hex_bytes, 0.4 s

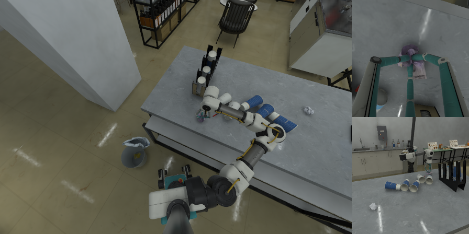R 202 837 423, 0 100 0, -75 0 67, 8, tips 0 -9 198, 9 5 198, -10 6 198. Base. Head -9 63. Camera 1765, 0 89 45, 100 0 0

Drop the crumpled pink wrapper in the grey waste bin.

8027FD45A800800800FFF80080E7F67F67F3804800800800800800800800800
